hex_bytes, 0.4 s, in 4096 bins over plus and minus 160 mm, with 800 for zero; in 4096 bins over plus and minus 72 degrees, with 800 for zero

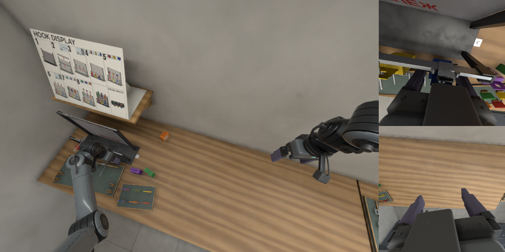R 363 520 143, 0 100 0, 100 0 -7, 94. L -469 859 231, 0 100 1, 95 1 -31, 72. Head 4 62. Camera 947, 0 88 47, 100 0 0

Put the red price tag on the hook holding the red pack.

80080080080080080000070089C55B8917F070AA7F800800
